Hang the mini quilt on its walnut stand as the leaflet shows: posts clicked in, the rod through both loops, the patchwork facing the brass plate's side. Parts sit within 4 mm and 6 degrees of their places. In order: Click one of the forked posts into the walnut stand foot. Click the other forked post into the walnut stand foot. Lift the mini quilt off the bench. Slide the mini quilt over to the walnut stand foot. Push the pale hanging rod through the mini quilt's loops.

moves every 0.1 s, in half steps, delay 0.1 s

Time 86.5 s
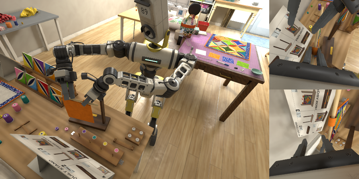C544 R434631365522573435505566575049e409624463 L448644369440580494522524594017e550619381

R454468558 L500500500
R438470567
R425476573
R420482574
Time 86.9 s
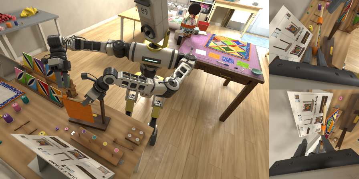C544 R421624380522573435505566575049e410618479 L448644369440580494522524594017e550619381

R426486567
R438488555
R454492540
R471496525
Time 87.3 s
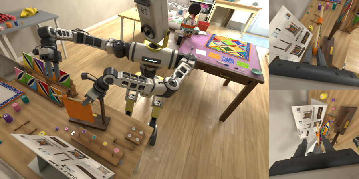C544 R409622391522573435505566575049e412614489 L448644369440580494522524594017e550619381

R486500511
R495500503
hold
hold
L502502509
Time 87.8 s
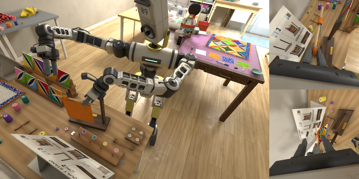C544 R406621393522573435505566575049e412613491 L448644369440580494522524594017e550619381

L504504519
L510508534
L511512547
L514514556
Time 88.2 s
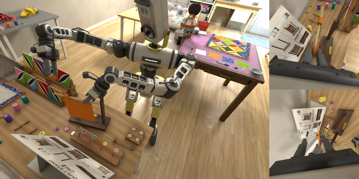C544 R406621393522573435505566575049e412613491 L449645373440580493522525594017e551620380

L515514560
L512516553
L508518540e504518499
L505522525
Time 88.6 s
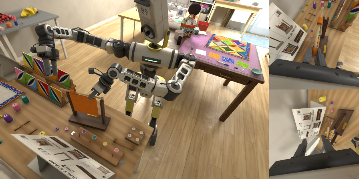C544 R406621393522573435505566575049e412613491 L451648385440580493522525594017e554621379

L503524515500502500500
L503526507
L502526502
L500524500
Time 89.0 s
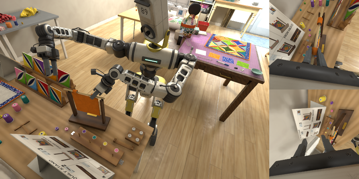C544 R406621393522573435505566575049e412613491 L452653389440580494523525594017e555625378

L498520500
L500514500
L500510500
hold
